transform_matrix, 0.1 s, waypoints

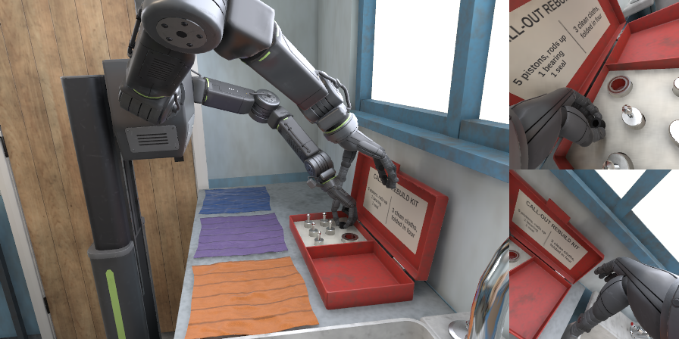R 485 -298 284, 0 0 -100, 100 0 0, 81, tips 13 -10 103, 18 89 104, 3 90 105, -11 90 102, -24 88 86. L 563 21 36, -9 -7 -99, -82 57 3, 13, tips 13 -26 104, 19 -50 105, 5 -52 105, -9 -36 47, -18 -35 43. Base. Camera 218 -917 514, 8 96 -28, 99 -10 -5
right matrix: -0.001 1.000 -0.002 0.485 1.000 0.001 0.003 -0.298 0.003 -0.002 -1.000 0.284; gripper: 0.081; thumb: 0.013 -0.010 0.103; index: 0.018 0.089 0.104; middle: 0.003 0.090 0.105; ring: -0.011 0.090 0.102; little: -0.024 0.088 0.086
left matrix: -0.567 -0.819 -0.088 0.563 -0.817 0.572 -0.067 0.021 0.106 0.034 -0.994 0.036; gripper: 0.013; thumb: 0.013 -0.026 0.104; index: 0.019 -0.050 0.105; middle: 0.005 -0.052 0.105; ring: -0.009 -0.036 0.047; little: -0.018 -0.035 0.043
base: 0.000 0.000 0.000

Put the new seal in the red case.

right matrix: -0.001 1.000 -0.001 0.485 1.000 0.001 0.002 -0.298 0.002 -0.001 -1.000 0.284
left matrix: -0.566 -0.819 -0.088 0.563 -0.817 0.572 -0.068 0.021 0.106 0.033 -0.994 0.036; gripper: 0.001; thumb: 0.014 -0.035 0.102; index: 0.018 -0.046 0.104; middle: 0.005 -0.046 0.103; ring: -0.009 -0.036 0.046
